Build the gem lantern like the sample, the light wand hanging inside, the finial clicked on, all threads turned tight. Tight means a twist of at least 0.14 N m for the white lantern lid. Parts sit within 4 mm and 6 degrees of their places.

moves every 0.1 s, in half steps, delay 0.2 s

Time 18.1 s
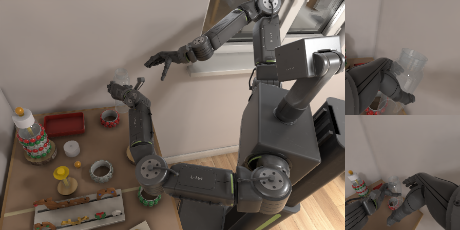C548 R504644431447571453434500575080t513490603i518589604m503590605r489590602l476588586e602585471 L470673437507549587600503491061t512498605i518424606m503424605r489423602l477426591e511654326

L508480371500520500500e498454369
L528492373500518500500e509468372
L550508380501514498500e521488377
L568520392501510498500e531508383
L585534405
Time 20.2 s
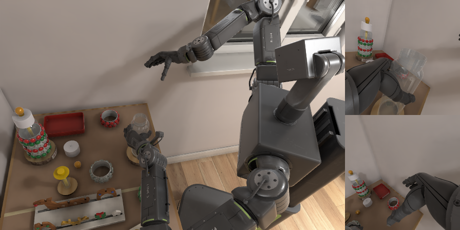C548 R505644431447571453434500575080t513490603i518589604m503590605r489590602l476588586e602585471 L496683389521549584597502474061t513498604i517425605m504424605r489424602l477426591e523660272

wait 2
L502502501
L504508502
L506512502
L506512502
L506512502
L504512502e498500504
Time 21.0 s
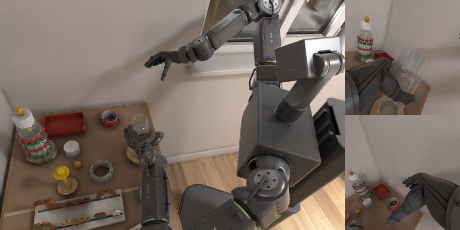C548 R505644431447571453434500575080t513490603i518589604m503590605r489590602l476588586e602585471 L496685389521549584597502474061t512498604i517425605m504424605r489423602l477426591e523662272

L502514501e499500502
L500514500e501504503
L503514499
L503512499
L503512499
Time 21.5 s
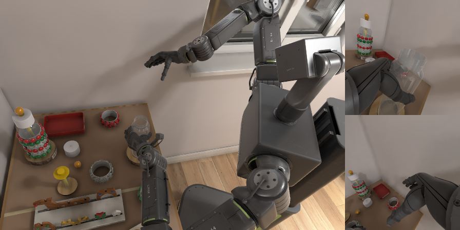C548 R505644431447571453434500575080t513490603i518589604m503590605r489590602l476588586e602585471 L496688390521549584597502474061t512498604i517425605m504424605r489423602l477426591e523663273

L503512499
hold
hold
hold
Lt501486500i500506500m500504500r501502500
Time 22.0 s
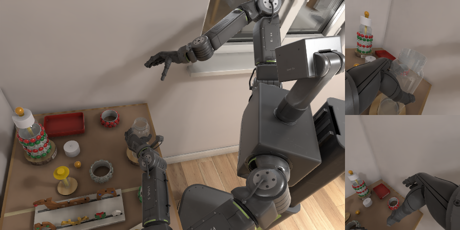C548 R505644431447571453434500575080t513490603i518589604m503590605r489590602l476588586e602585471 L497691390521549584597502474061t512498604i517425605m504424605r489423602l477426591e524665273

L500500500t500496500i500502500m500501500r500501500
Lt500501500i500499500m500499500r500499500l500499500
Lt500501500i500499500m500499500r500499500
Lt500501500i500498500m500498500r500498500l500497500
L502500496t500501500i500498500m500497500r500497500
L499496487t499505500i500493500m500494500r500494500l500493497
L495490474t499511498i499490500m500489500r500489500l500490495
L491482459t500516495i500484496m500485497r500485497l500486492
L488476445t500512496i500489496
